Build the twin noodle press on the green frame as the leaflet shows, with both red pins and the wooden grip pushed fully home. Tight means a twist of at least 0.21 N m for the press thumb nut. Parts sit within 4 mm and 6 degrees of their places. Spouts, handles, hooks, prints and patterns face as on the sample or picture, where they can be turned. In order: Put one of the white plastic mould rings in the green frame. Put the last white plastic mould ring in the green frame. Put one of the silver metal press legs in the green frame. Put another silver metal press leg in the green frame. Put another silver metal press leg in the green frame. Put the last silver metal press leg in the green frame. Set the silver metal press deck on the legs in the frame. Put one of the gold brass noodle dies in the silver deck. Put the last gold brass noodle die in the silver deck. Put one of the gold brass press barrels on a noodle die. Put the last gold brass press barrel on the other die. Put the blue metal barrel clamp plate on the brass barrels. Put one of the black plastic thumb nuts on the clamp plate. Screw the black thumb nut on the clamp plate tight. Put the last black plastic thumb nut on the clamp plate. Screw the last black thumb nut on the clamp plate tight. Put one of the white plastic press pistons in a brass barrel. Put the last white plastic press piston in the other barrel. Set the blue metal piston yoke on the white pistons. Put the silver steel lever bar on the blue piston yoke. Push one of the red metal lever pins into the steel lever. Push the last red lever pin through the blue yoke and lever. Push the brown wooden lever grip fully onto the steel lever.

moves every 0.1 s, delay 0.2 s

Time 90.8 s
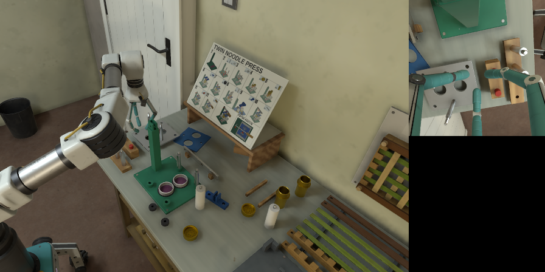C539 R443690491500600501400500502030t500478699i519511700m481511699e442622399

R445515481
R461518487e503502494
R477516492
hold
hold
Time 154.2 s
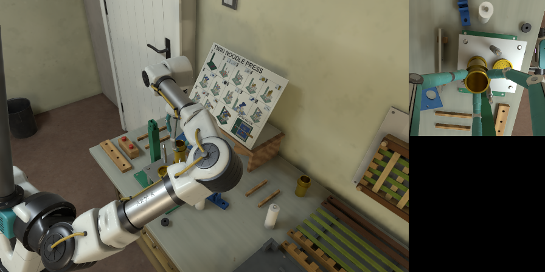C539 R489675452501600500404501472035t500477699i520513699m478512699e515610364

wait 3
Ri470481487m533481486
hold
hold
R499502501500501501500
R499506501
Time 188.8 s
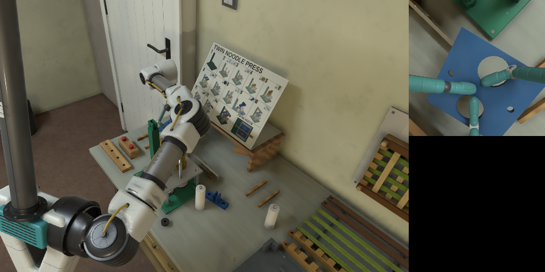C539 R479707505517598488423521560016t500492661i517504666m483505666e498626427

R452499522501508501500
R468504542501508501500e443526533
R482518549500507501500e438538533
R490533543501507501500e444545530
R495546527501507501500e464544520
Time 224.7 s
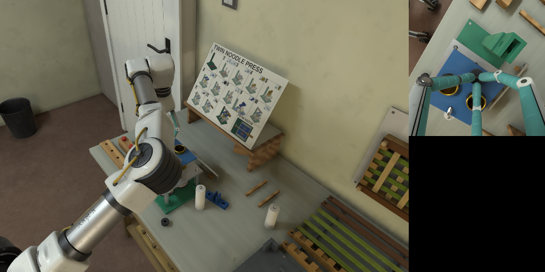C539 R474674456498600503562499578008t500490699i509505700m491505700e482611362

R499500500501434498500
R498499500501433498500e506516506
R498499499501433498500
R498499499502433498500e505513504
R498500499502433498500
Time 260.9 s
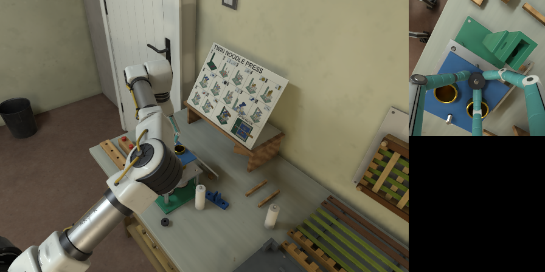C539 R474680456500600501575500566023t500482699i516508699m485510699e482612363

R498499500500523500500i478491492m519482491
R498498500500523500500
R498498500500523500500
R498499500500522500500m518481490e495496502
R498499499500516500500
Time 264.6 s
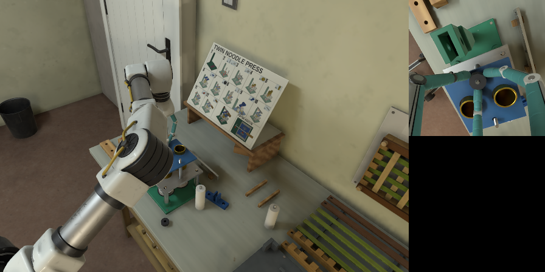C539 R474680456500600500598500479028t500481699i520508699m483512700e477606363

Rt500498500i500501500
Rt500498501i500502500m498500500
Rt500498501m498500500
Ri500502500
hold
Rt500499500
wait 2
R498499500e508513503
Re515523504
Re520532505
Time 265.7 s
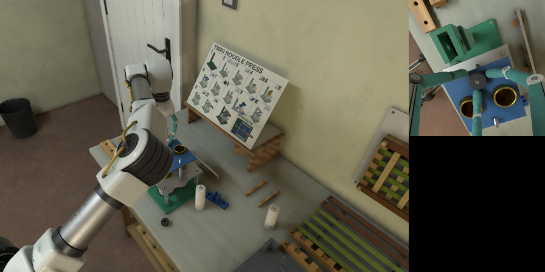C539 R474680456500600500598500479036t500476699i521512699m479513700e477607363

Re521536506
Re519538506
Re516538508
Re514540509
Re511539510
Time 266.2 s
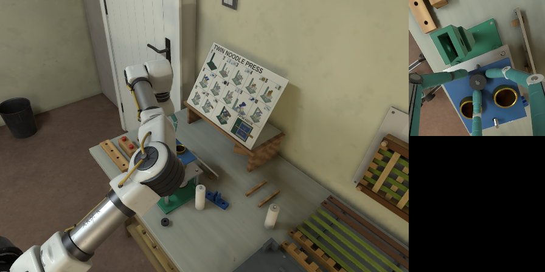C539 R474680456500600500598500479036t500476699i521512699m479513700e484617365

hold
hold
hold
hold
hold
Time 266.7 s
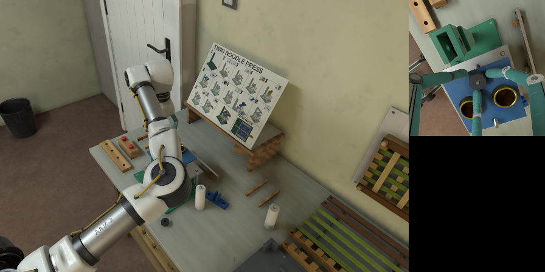C539 R474680456500600500598500479036t500476699i521512699m479513700e488629367

R499491500500499499500t500497500i502502500m497501500
R499482499500497499500e494487499
R499477494500492499500e496485495
R499478489500485500500e500488491
R500484482500480500500e505490487
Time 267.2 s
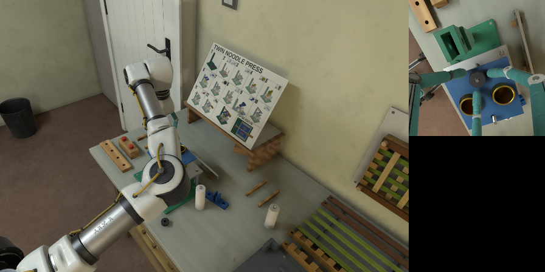C539 R474676456501600500598500482041t500473699i523514699m477513700e487626367

R501489478500478500500e508488479
R500493474500478500500e511491476
R500495471500477500500
R500498469500477500500
R501500468499477500500
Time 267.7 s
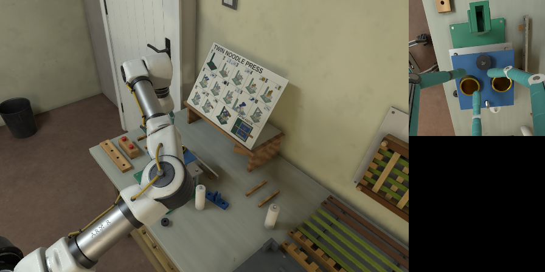C539 R475671448501600501600499509041t500473699i523514699m476514700e490622360

R501501467499477500500
R500501466499477500500e515502470
R500503465500477500500e513498467
R500503464500477500500e512499465
R501504464500477500500
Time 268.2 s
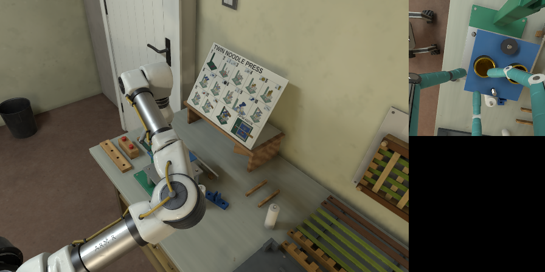C539 R476672434501600501591499542041t500473699i523514699m476514700e497623349

R501505464499477500500
R501506464499477500500
R500507464499478500500
R500511464499478500500
R501518465499478500500
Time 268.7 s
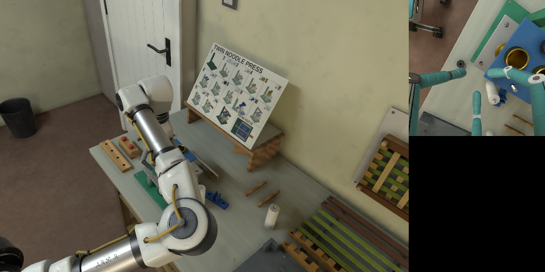C539 R478675418501600501570499572041t500473699i523514699m476514700e504626332

R501532468499479500500
R501546473500483500500e511528472
R500557483500489500500e510530478
R499563491e508529486
R498564497e507529492
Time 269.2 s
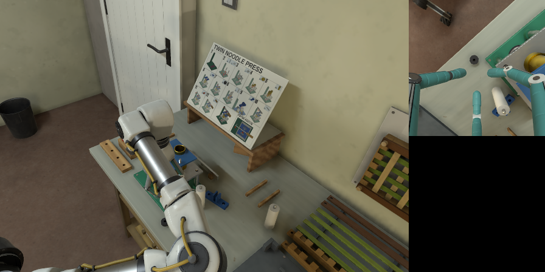C539 R479687406501600501549499587041t500473699i523514699m476514700e508633322

R498562499500499500500e506528494
R498552500e504523498
R499539500
R499522500
hold
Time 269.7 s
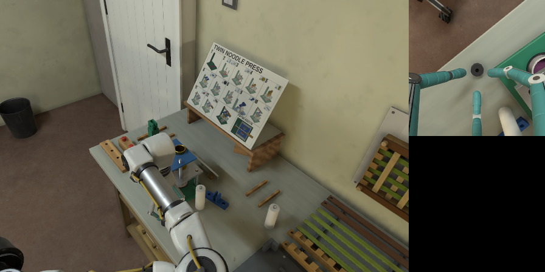C539 R479712405500600500546500589041t500473699i523514699m476514700e511644319

hold
R498499499
R498499499
hold
R499503500
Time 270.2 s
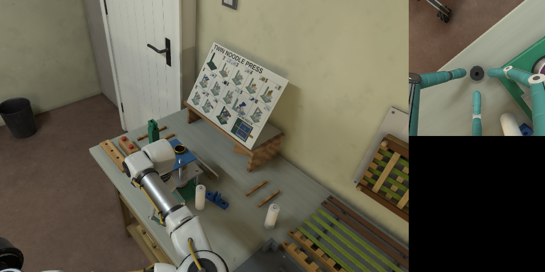C539 R479716405500600501546499589041t500473699i523514699m476514700e511646318

R499512500
R499519500
R498523500
R498518500500500500500
R498511500
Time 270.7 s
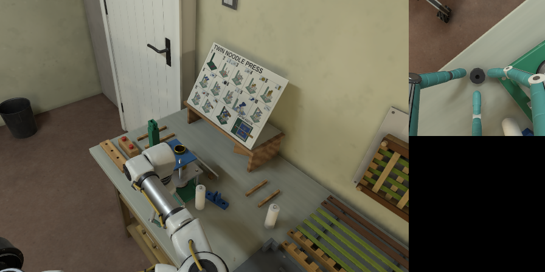C539 R479721405500600500546499589041t500473699i523514699m476514700e511648319

R499504500
hold
hold
hold
Rt500502500i498499500m503499500
Rt500504500i496498500m505497500
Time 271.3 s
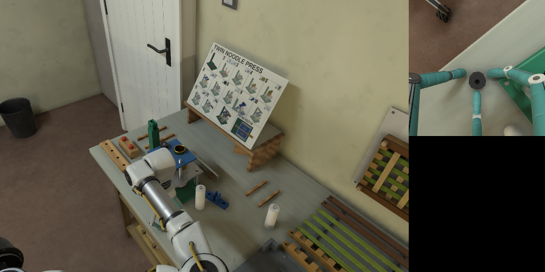C539 R479725405500600500546500589041t500473699i523514699m476514700e512650319

Rt500504500i496498500
Rt500504500i497497500m504497500
Rt500504500i497497500m505497500
Rt500504500i497498500
Rt500504500i500501500m501500500
Rt500501500i497499500m504498499
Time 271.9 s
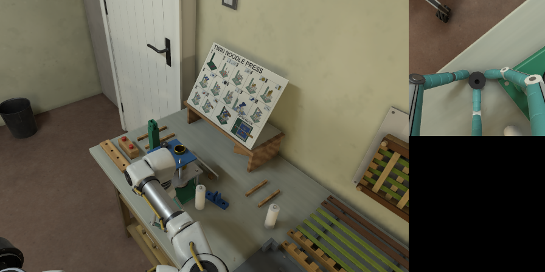C539 R479725405500600500546500589028t500480699i518510699m483509700e512650319

Rt500506498i490494497m511494496
Rt500511496i483490494m517490493
Rt500513496i482490493m519490493
Rt500512496m518490493
hold
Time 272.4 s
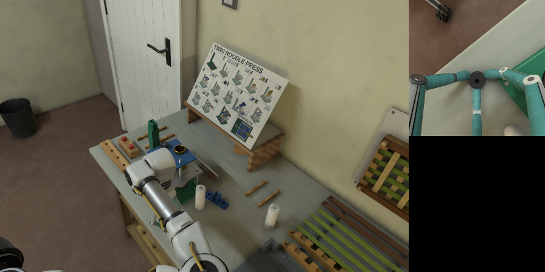C539 R479725405500600500546500589024t500482699i517509699m485509699e512650319

Ri482491493
hold
hold
R498489500500499500500
R497478501500497500500
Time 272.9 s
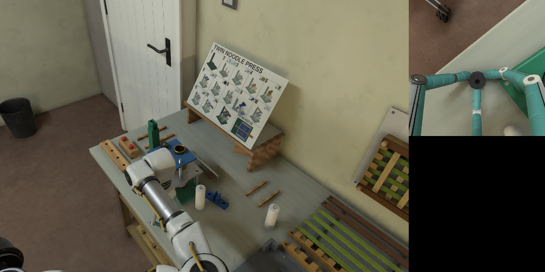C539 R479725405500600500546500589024t500482698i517509699m485508699e512650319

R489464503500490500500
R481455505500484500500e497481510
R471451507500479500500e495475516
R466449509500477500500
R461450510500476500500
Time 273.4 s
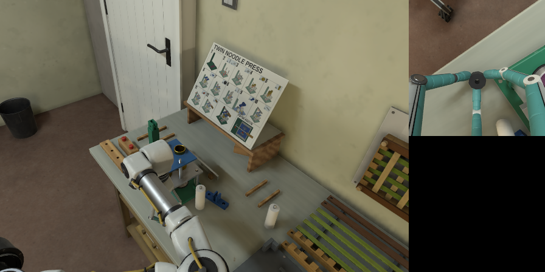C539 R477716406500600500538500593024t500482698i517509699m485508699e511646320

R459451510499476500500
R457453511499476500500
R456453511499477500500
R456453511500477500500i481492493m519491493
R455454511500477500500e484474529
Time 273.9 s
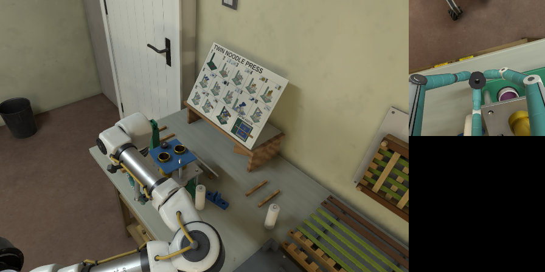C539 R461695409500600500504500600024t500482698i517509699m485508699e507635331

R456455511500476500500e482474529
R456457512500476500500
R457460511500476500500
R459464511500476500500
R462471509500477500500e480480522
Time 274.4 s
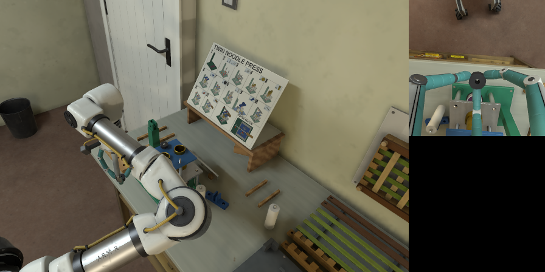C539 R442675414500600500467500594024t500482698i517510699m485509699e497622347

R467479508500478500500e481479516
R475491506500481500500i482491494m519492494e487485509
R484500504500486500500
R492503502500492501500
Rt500510497i481490493m520491492
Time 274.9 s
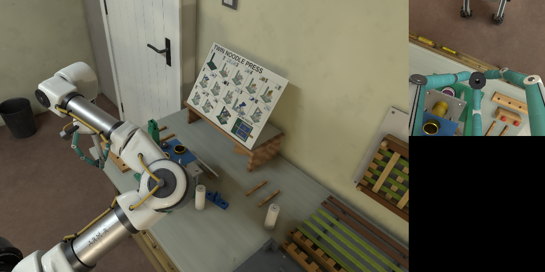C539 R428666417501600500440500580024t500483698i517510699m485509700e489614354

hold
hold
Ri481492493m519491493 B501500500
B507498496
B517494489
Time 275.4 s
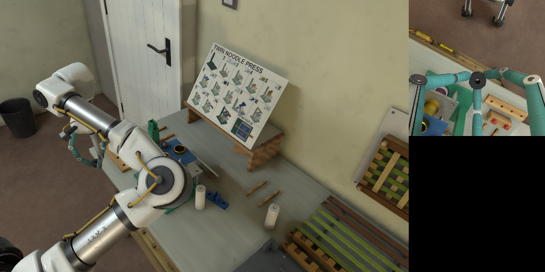C539 R427667417500600500436500577024t500483698i517509699m485509699e490615354

B529490482
R502500499500500500500 B540486476
B549483471
B555481467
R500499499 B559479464
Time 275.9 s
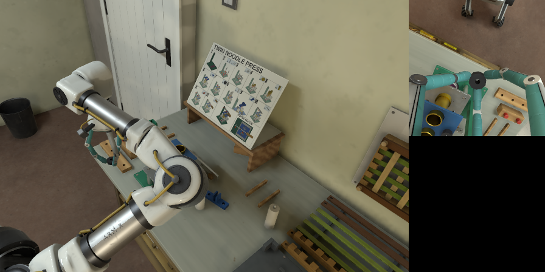C539 R445667422500600500441500580024t500483698i517510699m485509699e507615355

B560479463
B557480465
B552482468
B546484472
B537487477
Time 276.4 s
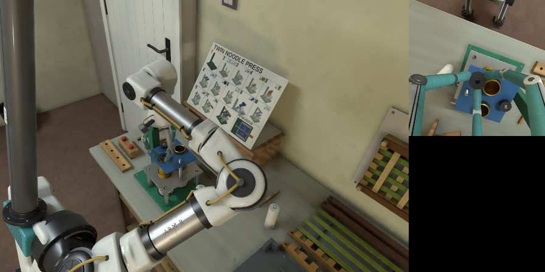C539 R486667429500600500452500588024t500483698i517510699m485509699e538615354

B526491484
B514496492
hold
hold
hold
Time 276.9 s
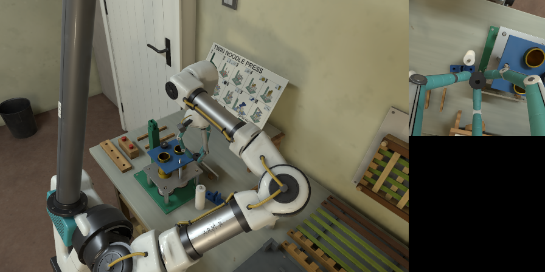C539 R506667429499600500457499590024t500483698i517510699m485509699e550615353

hold
hold
hold
hold
Rt500509498i481491493m519492493
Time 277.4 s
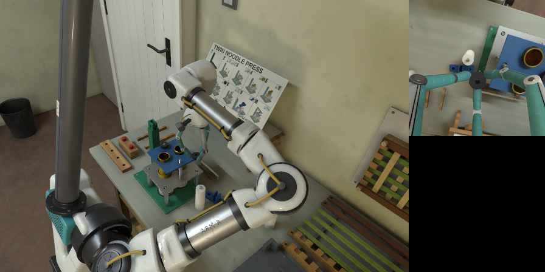C539 R505667430500600500457500590024t500483698i517510699m485509699e549615353

hold
hold
R493500503500496500500
R487501506500492500500
R478502511500486500500
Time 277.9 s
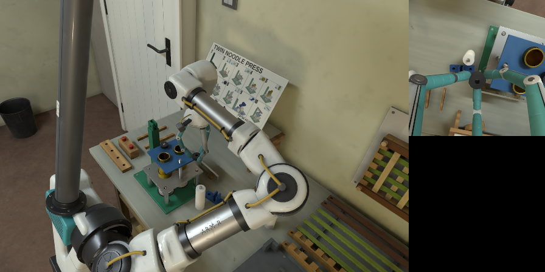C539 R505667430500600500457500590024t500482699i517510699m485509699e550615353

R472503515500482500500
R468506516500479500500
R469508516500478500500
R476509512500481500500
R484509508501486500500
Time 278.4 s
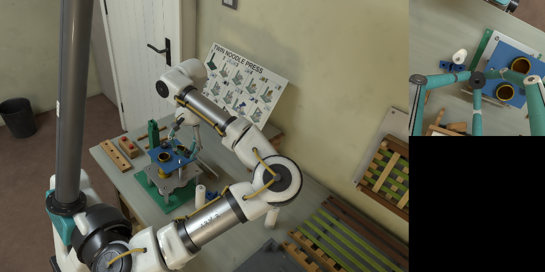C539 R497668434500600500441500580024t500482699i517510699m485509699e547616361

R492506503501492500500t500510497i481490492
R496503501
hold
hold
R499503500499500500500
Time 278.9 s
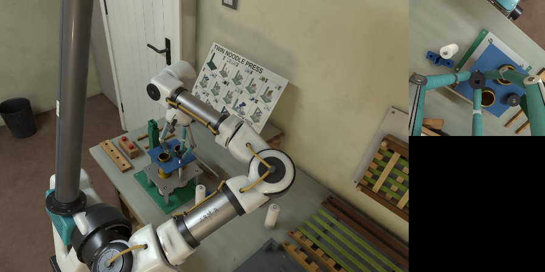C539 R491672437500600501426499568024t500482699i517510699m485509699e546618367

R499507500
R499509500e502503499
R499509500
R499508500
R499507500
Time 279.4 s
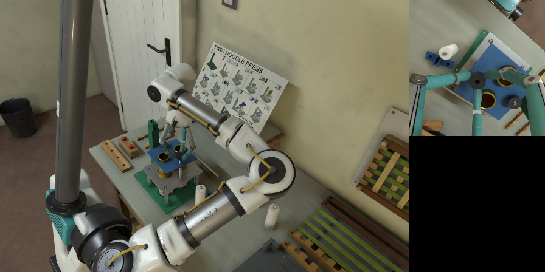C539 R491674437499600500426500567024t500482699i517510699m485509699e547619367

R498507500
R498507500
R498505500
hold
hold
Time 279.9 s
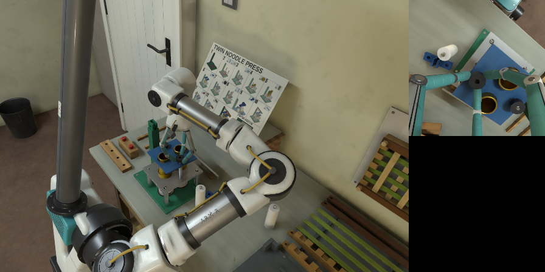C539 R491678437500600500426500567024t500482699i517510699m485509699e547620367

hold
hold
R498499500500503500500t500508497i484492494m516493494
R498499500500510499500t500507498i485493495m515494495
R498499500500528499500t500506499i487494496m513495496
R498499500500547499500t500507498i485494495m514494495
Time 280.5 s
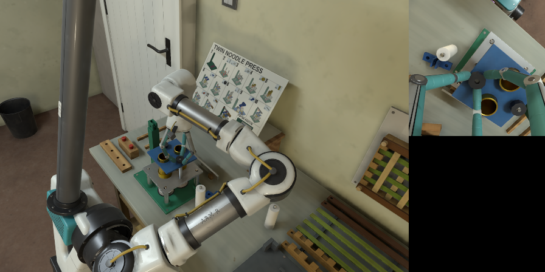C539 R491678437500600500427500568024t500482699i517509699m485509699e547621367

R498499500500560500500e493478488
R498499500500565500500t500507498i487495496m513494496
R498499500500567500500m512494496
R498499500500567500500i486494495m513494496e488474488
R498499500501568500500m513494496
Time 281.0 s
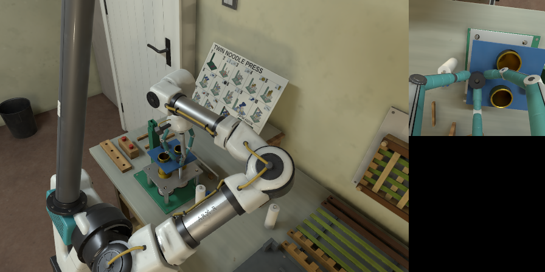C539 R491678437500600500490500600024t500481699i517510699m485510699e544611363

R498499500501568500500
R498499501501568500500i487494496m512494496e484474489
R498499501500568500500
R498499501500568500500
R499499501500567500500e485481493
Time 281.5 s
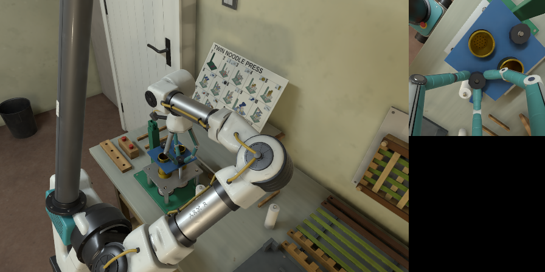C539 R491678437500600500571500571024t500481699i517510699m485509699e539602360

R499499501501567500500e489486494
R499499501501564500500
R499499501501546500500
R499499501500525499500
hold
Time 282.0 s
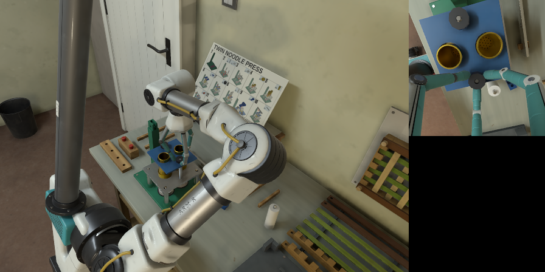C539 R491678437500600500597500474025t500481699i517510699m485509700e531592356

R499499501500503500500
hold
hold
hold
R499499501500497499500t500503499i494497498m506497498
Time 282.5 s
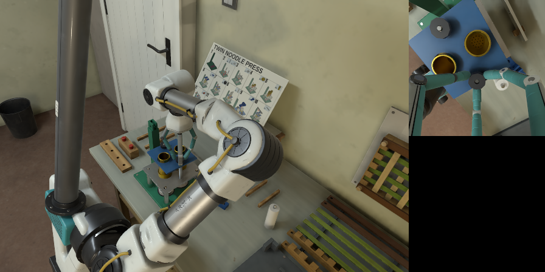C539 R491678437500600500592500460025t500481699i517510699m484509700e530591356

R499500501500492499500t500499500i499500500m500500501
R499500501500474499500i501501500m499500500
R499500500500455500500t500499500i502501500m499501500e519521504
R499500500500441500500t500498500
R499499500500435500500t500497500i502501500m500502499
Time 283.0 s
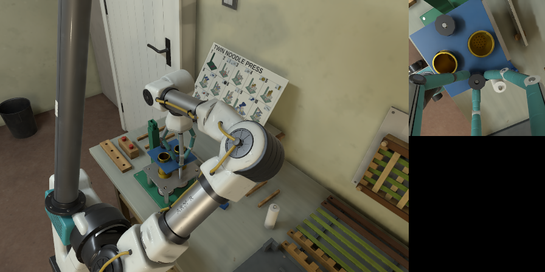C539 R490679437500600500599500483029t500480699i518511699m481509700e533594357

R499499500500433500500i501500500e522530509
R499499500499433500500m498501500
R499499500499433500500m498501500
R498499500500433500500i501500500e517530510
R498499500500433500500i501501500
